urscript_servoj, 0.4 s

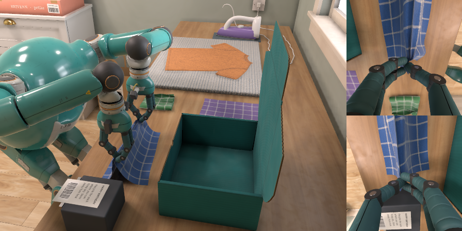R joints 130 80 -71 98 106 -102 38, 541 -255 852, 0 0 -100, 98 21 0, 0, tips 0 -7 145, 12 1 146, -12 3 147. L joints 139 36 -70 84 -76 101 -87, 498 -51 851, -1 0 -100, -98 -20 1, 0, tips 0 9 145, 12 -2 147, -12 -3 146. Torso joints 228. Base. Camera 953 -783 1382, -36 77 -53, 91 42 0
servoj([2.2756, 1.3937, -1.2340, 1.7116, 1.8448, -1.7862, 0.6623]) # right
rq_move(255) # right
set_thumb([0.000, -0.007, 0.145]) # right
set_index([0.012, 0.001, 0.146]) # right
set_middle([-0.012, 0.003, 0.147]) # right
servoj([2.4253, 0.6247, -1.2254, 1.4739, -1.3219, 1.7608, -1.5149]) # left
rq_move(255) # left
set_thumb([0.000, 0.009, 0.145]) # left
set_index([0.012, -0.002, 0.147]) # left
set_middle([-0.012, -0.003, 0.146]) # left
set_torso([0.228])
set_base([0.000, 0.000, 0.0000])

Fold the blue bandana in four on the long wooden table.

servoj([2.3565, 1.3088, -1.2388, 1.5398, 1.8411, -1.8729, 0.6013]) # right
set_thumb([0.000, 0.023, 0.126]) # right
set_index([0.012, -0.022, 0.132]) # right
set_middle([-0.012, -0.022, 0.132]) # right
servoj([2.5261, 0.6202, -1.2824, 1.3214, -1.2538, 1.7867, -1.6335]) # left
set_thumb([0.000, -0.021, 0.127]) # left
set_index([0.012, 0.022, 0.132]) # left
set_middle([-0.012, 0.020, 0.133]) # left
